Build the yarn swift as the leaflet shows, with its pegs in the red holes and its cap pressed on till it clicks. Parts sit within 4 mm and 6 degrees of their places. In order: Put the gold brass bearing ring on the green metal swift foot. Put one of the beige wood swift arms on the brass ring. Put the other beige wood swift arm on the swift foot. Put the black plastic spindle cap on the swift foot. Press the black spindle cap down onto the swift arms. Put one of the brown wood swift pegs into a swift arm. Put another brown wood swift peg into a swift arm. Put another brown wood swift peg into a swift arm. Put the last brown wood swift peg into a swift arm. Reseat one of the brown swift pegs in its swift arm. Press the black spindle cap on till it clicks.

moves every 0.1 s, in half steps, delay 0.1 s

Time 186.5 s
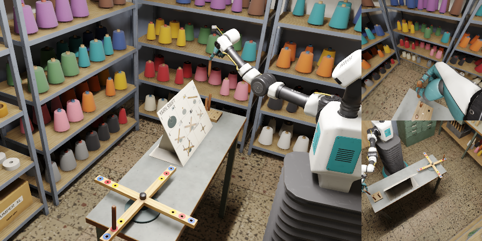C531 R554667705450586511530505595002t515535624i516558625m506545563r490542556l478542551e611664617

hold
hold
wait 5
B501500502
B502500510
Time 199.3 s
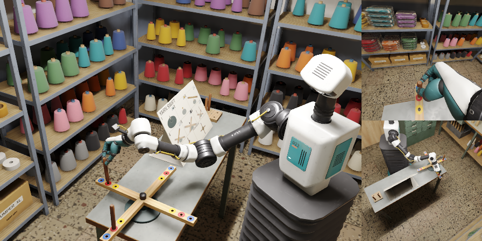C531 R436715522463585462438507578002t515535624i516558625m506545563r490543556l478542551e539711537

R504478499
hold
R503492499
hold
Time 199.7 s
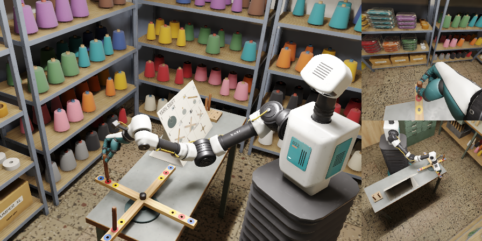C531 R436711522463585462438507578002t514535624i516558625m506545563r490543556l478542551e538710537

hold
hold
hold
hold
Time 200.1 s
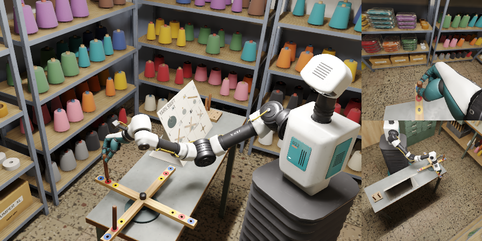C531 R436711522463585462438507578002t514535624i516558625m506545563r490543556l478542551e538710537

R503496497499500497500
R503498497498500495500
R503496497t507538480
R503496499
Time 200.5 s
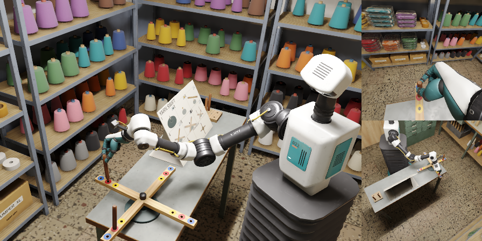C531 R436711521465585461438510578002t514535624i516558625m506545563r490543556l478542551e538709536

hold
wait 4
R502498501
R502500501
R502504501
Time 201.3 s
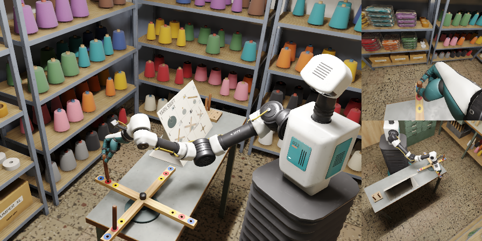C531 R436711521465585461438510578002t515535624i516558625m506545563r490543556l478542551e537709536

R502506501
R503508499
R504508499
R504510499
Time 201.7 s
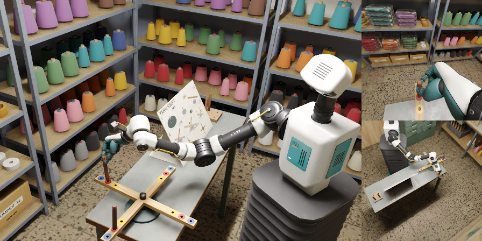C531 R436713522465585461438510578002t515535624i516558625m506545563r490543556l478542551e538710536

R503510499
R503508499
R503506499
R504502499
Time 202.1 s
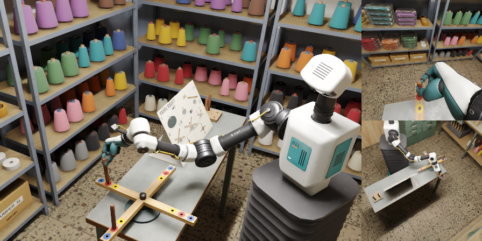C531 R436716522465585461438510578002t515535624i516558625m506545563r490543556l478542551e539711537

hold
hold
hold
R503500499
R503504499498502499500
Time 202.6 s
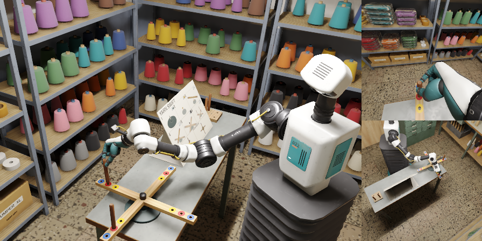C531 R436717522465585461438510578002t515535624i516558625m506545563r490543556l478542551e539711537

R503506499
R503510499
R503512499501502498500
R504512499
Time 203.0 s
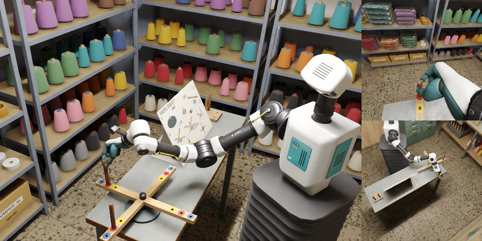C531 R436718522465585461439510578002t515535624i516558625m506545563r490543556l478542551e539712537

R503512497
R503514497501502498500
R503516497
R503518497499502497500
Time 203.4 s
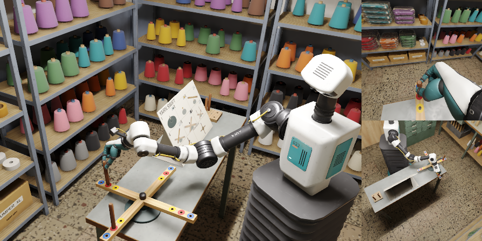C531 R436720522464585462440510579002t516535624i516558625m506545563r490543556l478542551e540712536

R503520499
R504520499
R505518498501502496500
R503516497
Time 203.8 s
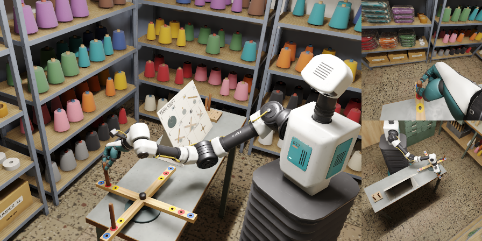C531 R436722522464585462441511580002t516535624i516558625m506545563r490543556l478542551e540713537

R503516497
R503498499500500500500
R503498499501500498500
hold
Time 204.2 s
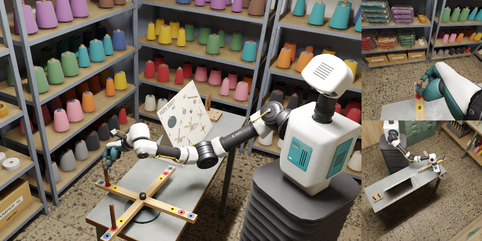C531 R436721522464585462441511580002t516535624i516558626m506545563r490543556l478542551e540712536

hold
hold
hold
R510490497503500503500
R515478495506500508500
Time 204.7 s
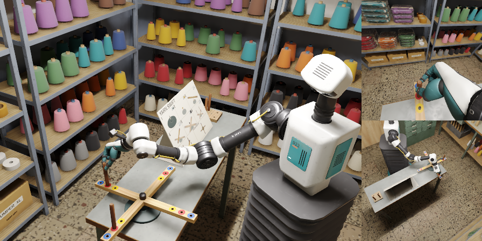C531 R436721521464586463441511580002t516535624i516558626m506545563r490543556l478542551e540712536

R516470491506500513500
R516470491506500513500
R510480495506500508500
hold
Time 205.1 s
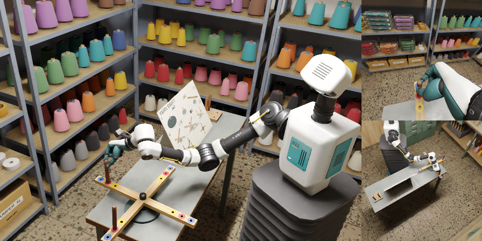C531 R438717520458584466441502580002t516535624i516558626m506545563r490543556l478542551e542715535

R503494499
hold
hold
R504496499499500502500
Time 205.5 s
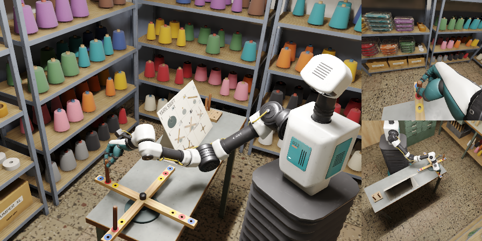C531 R438716520457584467441501580002t516535624i516558626m506545563r490543556l478542551e542715535

hold
R502496501
hold
hold
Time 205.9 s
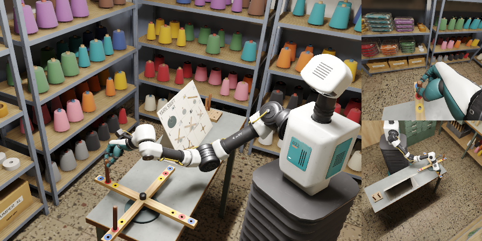C531 R438716520457584467441501580002t516535624i516558626m506545563r490543556l478542551e543716535

hold
R503496499
R503496497t505529487i506470485
Rt501510497i501489496
Rt500499500i500501500
R503496499t500497500i500503500
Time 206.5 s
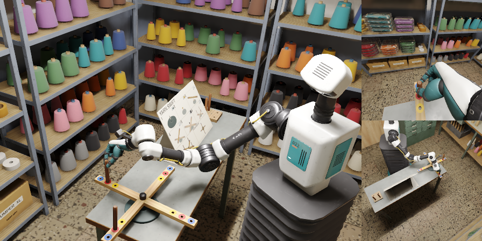C531 R438716520457584467441501580003t516534624i516559626m506545563r490543556l478542551e542715535

Rt500496500i500505500
Rt500491500i500510500m500498503r500498503l500498504
Rt500493500i500508500m500499504r500499503l500499503
Rm500499508r500498506l501498506
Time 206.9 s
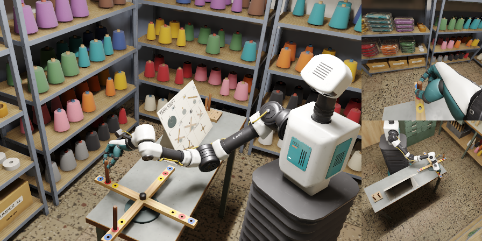C531 R438716520457584467441501580014t515527624i516567626m507544565r490542558l478541553e542715535

Rt500499500i499500500r500500504l500500503
Rm500500506r500500504l500500503
R504492501t500498500i500502500m500500502r500500502l500500502
R510482508i500502500m500500502r500500502
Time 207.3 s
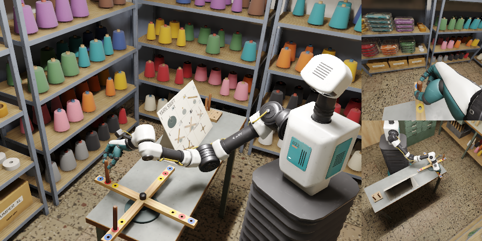C531 R438716520457584467441501580017t515524624i515569626m507543573r490541563l478540557e542715535

R517466517r500500502
R522444529l501500501
R520424539500502500500r500499501
R511408546r500499501l500499501
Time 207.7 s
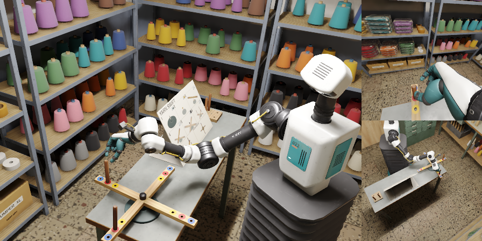C531 R441708524456584467441501581020t515523624i515571626m507543574r490541565l479540559e542714539

R502402547500504500500l500499501
R498400548499504502500
R495400549499504502500
R495400549499504502500
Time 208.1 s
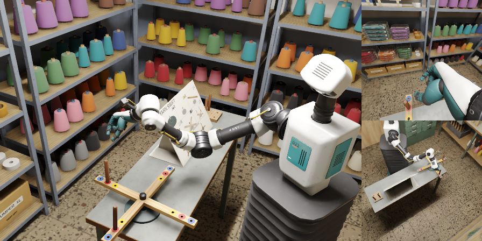C531 R441688535455583468443501582020t515523624i515571626m507543574r490540566l479539560e535705544

R498406546499504502500
R501426534
R500446523502502501500
R500470511502502501500
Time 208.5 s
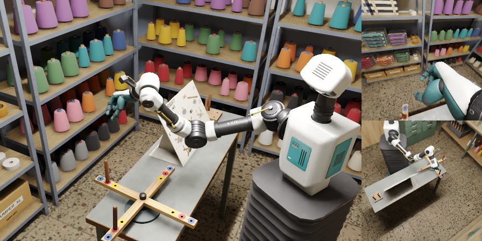C531 R440671544454583468445501583020t515523624i515571626m507543574r490540566l479539560e529693546

hold
hold
hold
hold
B497499494
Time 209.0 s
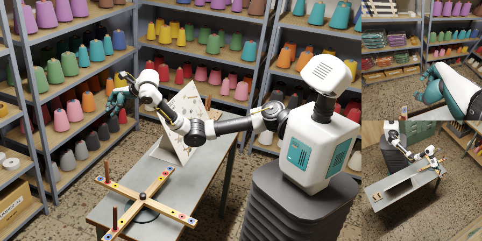C531 R440669545453583469445500584020t515523624i515571626m507543574r490540566l479539560e528691545

B490498483
B483497470
B477496458
B471494448
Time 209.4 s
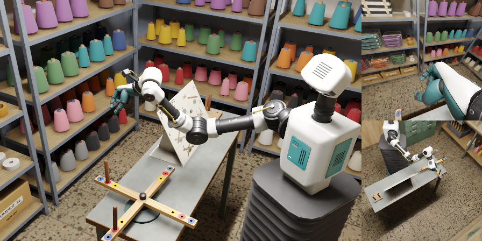C531 R444670556452583472450500586020t515523624i515571626m507543574r490540566l479539560e533691554

B466494440
B463494434
B460494427
B459493425
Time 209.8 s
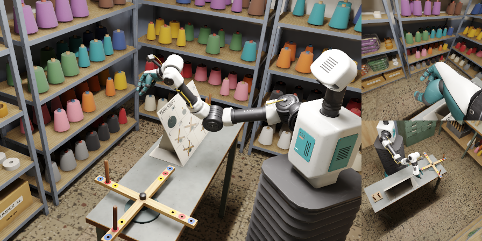C531 R468669600448583481466500594020t515523624i515571626m507543574r490540566l479539560e555691581

B458493424
B459493427
B461494430
B464494434
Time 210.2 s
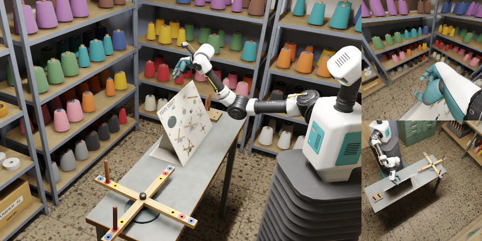C531 R509669647444583493488501599020t515523624i515571626m507543574r490540566l479539560e588691609

R501496496 B468495443
B473495451
B480496463
B486497474
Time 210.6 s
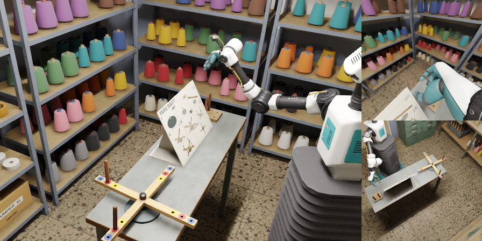C531 R549669677444583503506501600020t515523624i515571626m507543574r490540566l479539560e619691625

B493499486
hold
hold
hold
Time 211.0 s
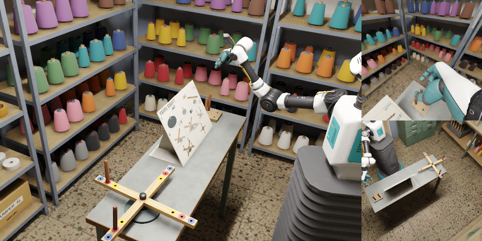C531 R560669684444583506511500599020t515523624i515571626m507543574r490540566l479539560e628691628

hold
hold
hold
hold
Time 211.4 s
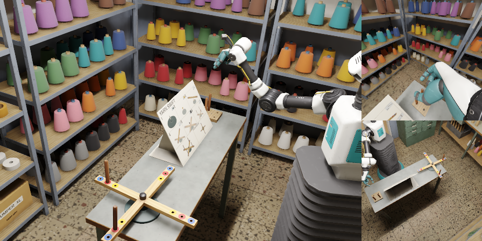C531 R559669684444583506511500599020t515523624i515571626m507543574r490540566l479539560e628691628

hold
hold
hold
R505512502
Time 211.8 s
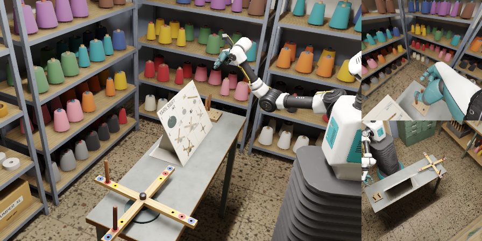C531 R559669684445583506511500599020t515523624i515571626m507543574r490540566l479539560e628691628

R510532509
R513560519
R516578526501498502500
R517594530
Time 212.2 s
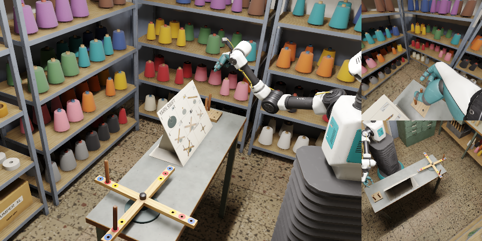C531 R561677686445583506511500599020t515523624i515571626m507543574r490540566l479539560e634695631

R517598530501498502500
R517598530501498502500
R517600530
R517596530501498502500
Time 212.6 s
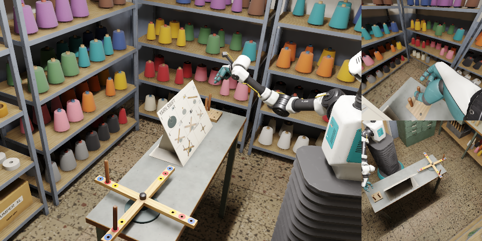C531 R564698694444582505510500600020t515523624i515571626m507543574r490540566l479539560e652703638

R517592528
R515572522
R512550515
R506522506
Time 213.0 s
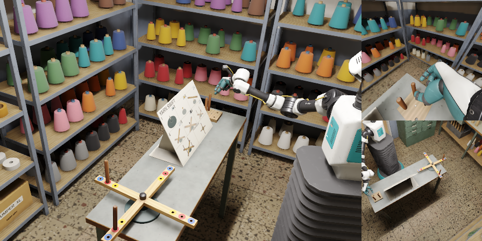C531 R567718700443582505509500600020t515523624i515571626m507543574r490540566l479539560e662706639

hold
hold
hold
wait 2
R491506499
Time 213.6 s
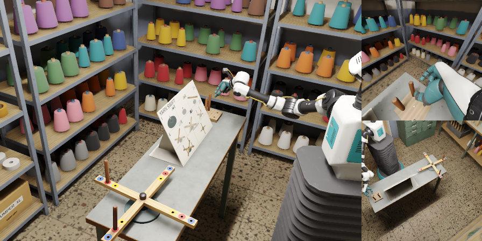C531 R568721701443582505509500600020t515523624i515571626m507543574r490540566l479539560e663707639

R479516501500498500500t500501500i500498500
R473520501t500505499i500493499r500500499l500500499
R475518503t500501500i500498500r499500500l501500500
R478514499t500501500r499500500
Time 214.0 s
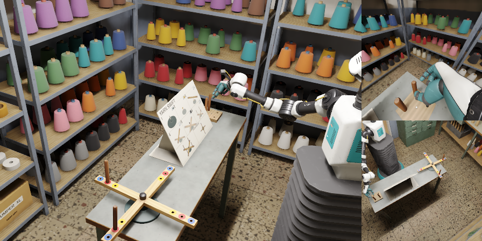C531 R564724702443582504508500600017t515524624i515569626m507543574r490540566l478539559e658709636

R482506498r500500501
R490500497
hold
hold
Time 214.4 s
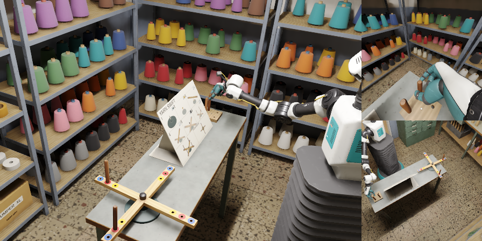C531 R560727702443582504508500600016t515525624i515569626m507543574r490540566l479539560e652710633

Rt500505500i500494500
hold
Ri500493499
Rt500504500i501493500
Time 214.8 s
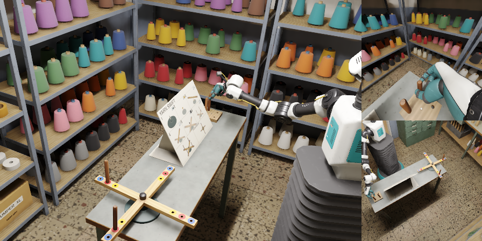C531 R560727702443582504508500600010t515529624i515564626m507543574r490540567l479539560e652710633

hold
Rt500504500i501495500
Rt500502500i500496499r500500499
Rt500507498i501492497m500500499r500500498l500500499
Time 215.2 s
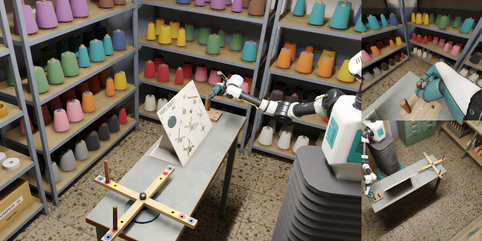C531 R560727702443582504508500600005t515531625i516559626m507543574r490540567l479539560e652710633

Rt501513496i502487495m500500497r500500497l500500497
Rt501514495i502486495r500500497
Rt501515495i502486495m500500497r500500497l501500497
Rm500500497r500500497
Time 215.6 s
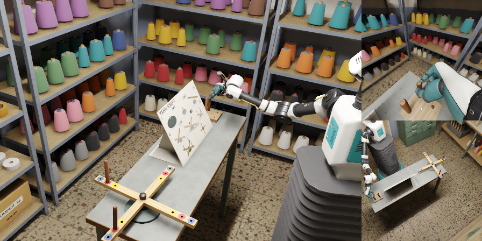C531 R560727702443582504508500600003t515532624i516557626m507543571r490540563l479539557e652710633

Rt502514496m500500497r500500497l501501498
Rm500500497r500500497l500501498
hold
R501494497t502518494i503482493m500500497r500501497l500500498
R502482499t504530487i506470485r500501498l500501498
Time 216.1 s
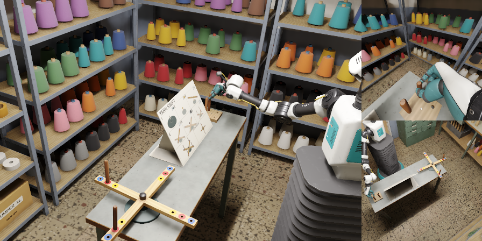C531 R560727702443582504508500600003t515532624i516557626m507544567r490540560l479540554e652710633

R503466497t506538481i508463478m500501497
R502450495r499501499
R504442488m500501498l500501499
R512434462r500501499
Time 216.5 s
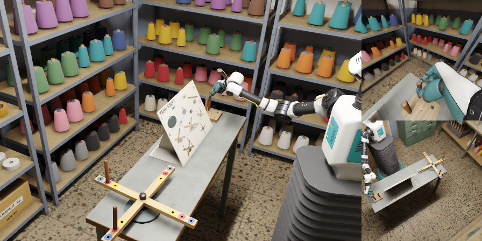C531 R560722702443582504508500600002t515533624i516557625m507545564r490541557l479541552e652708634

R518430434498498501500r500501499
R521432418
R522432413499498503500
R521434411499498503500
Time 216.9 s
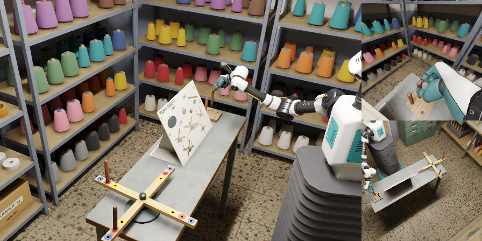C531 R563707688442582504507500600003t515533624i516557625m507545563r490542556l478542551e657707637

R523432411496496501500
R522434413
R519438418498498501500
R514450433
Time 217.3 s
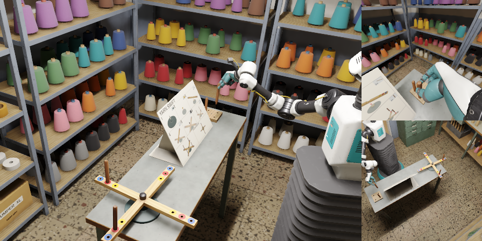C531 R567695672441581502506502600003t515533624i516557625m507545563r490542556l478542551e656707637

R511464454498498501500
R506480475
hold
hold
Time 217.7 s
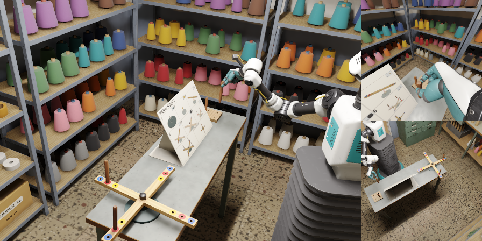C531 R569688662441580501505503600003t515533624i516557625m507545563r490542556l478542551e651708633

hold
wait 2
R501496496
R499496496
hold
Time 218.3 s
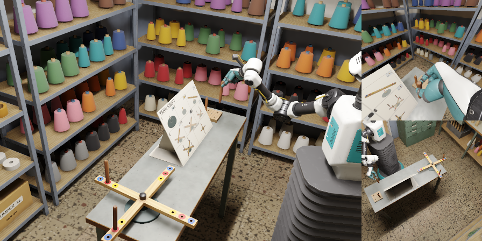C531 R569688662441581501505503600003t515533624i516557625m507545563r490542556l478542551e651708633

R501496496
hold
hold
R501496497 B500501503
